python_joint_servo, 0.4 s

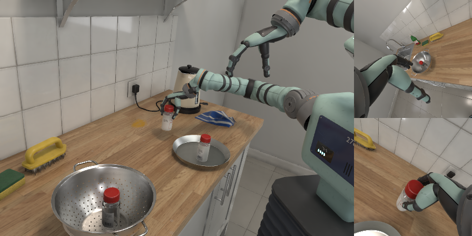R joints 5 79 11 114 79 -86 102, 466 -471 119, 25 24 -94, 70 -71 1, 36, tips 11 15 104, 17 63 105, 4 63 105. L joints 145 39 -83 86 141 -110 114, 403 -50 428, 0 0 -100, -100 0 0, 81, tips 13 10 103, 18 -89 104, 3 -89 105. Torso joints 267. Camera 750 523 583, -28 -86 -42, -96 25 13
right.servo_j([0.081, 1.387, 0.183, 1.991, 1.387, -1.502, 1.780])
right.gripper.move(0.036)
right.move_thumb(0.011, 0.015, 0.104)
right.move_index(0.017, 0.063, 0.105)
right.move_middle(0.004, 0.063, 0.105)
left.servo_j([2.538, 0.679, -1.444, 1.494, 2.458, -1.927, 1.987])
left.gripper.move(0.081)
left.move_thumb(0.013, 0.010, 0.103)
left.move_index(0.018, -0.089, 0.104)
left.move_middle(0.003, -0.089, 0.105)
torso.move(0.267)

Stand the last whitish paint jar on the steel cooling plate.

right.servo_j([-0.218, 1.292, 0.496, 2.188, 1.532, -1.444, 1.471])
right.gripper.move(0.021)
right.move_thumb(0.014, 0.032, 0.100)
right.move_index(0.017, 0.050, 0.102)
right.move_middle(0.003, 0.060, 0.104)
left.servo_j([2.540, 0.679, -1.444, 1.494, 2.459, -1.928, 1.987])
